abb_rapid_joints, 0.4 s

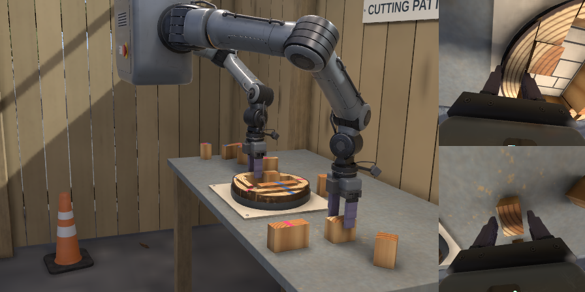R joints 84 63 -122 95 -52 -6 -57, 410 -423 61, 0 0 -100, -3 -100 0, 63. L joints 79 19 -117 98 -60 -15 -14, 393 82 56, 2 -1 -100, -4 -100 0, 43. Torso joints 566. Base. Camera -337 -1415 520, 36 91 -21, 93 -36 1
T_ROB_R: MoveAbsJ [83.6,62.7,-122.4,95.2,-52.2,-6.2,-57.2], vmax, fine, tool0;
T_ROB_R: g_MoveTo 63.4;
T_ROB_L: MoveAbsJ [79.1,18.9,-117.3,98.1,-60.2,-15.2,-14.3], vmax, fine, tool0;
T_ROB_L: g_MoveTo 42.7;
Set_torso [566.4];
Set_base [0.0,0.0,0.0];

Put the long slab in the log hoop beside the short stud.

T_ROB_R: MoveAbsJ [83.6,62.7,-122.3,95.2,-52.2,-6.2,-56.8], vmax, fine, tool0;
T_ROB_R: g_MoveTo 36.4;
T_ROB_L: MoveAbsJ [79.0,18.5,-117.1,97.3,-60.7,-14.4,-14.0], vmax, fine, tool0;
T_ROB_L: g_MoveTo 57.7;
